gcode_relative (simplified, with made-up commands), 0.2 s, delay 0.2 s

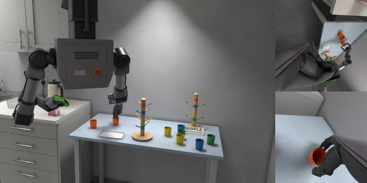R 594 -384 869, -14 2 -99, 98 -13 -14, 69, tips 15 5 124, 24 89 125, 5 89 125, -11 40 66, -27 38 60. L 421 105 1091, 2 -96 26, 17 26 95, 2, tips 10 -31 125, 21 -48 125, 5 -48 126, -12 -43 56, -28 -40 51. Base. Camera -1342 256 1568, 90 -39 -22, -39 -92 3

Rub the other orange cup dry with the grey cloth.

T1 G91 G1 X-0.6 Y0.6 Z-1.6 A0.0 B0.0 C0.0 S58.6
T1 M100 (thumb) 0.0 1.5 0.0
T1 M100 (index) -0.1 -2.4 0.0
T1 M100 (middle) 0.0 -2.6 0.0
T2 G91 G1 X0.0 Y0.0 Z0.0 A0.0 B0.0 C0.0 S0.3
